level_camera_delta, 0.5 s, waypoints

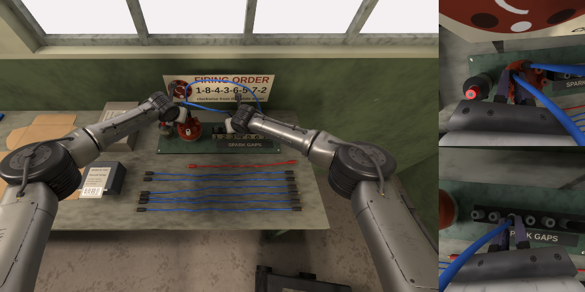R 62 617 480, -12 87 49, 97 -1 26, 14. L -158 588 507, 14 86 49, 97 -1 -26, 14. Base. Head 0 58. Camera 711, 0 85 53, 100 0 0

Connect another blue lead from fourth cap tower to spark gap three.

R500499500498500499486 L500499499498500501486 B500500500
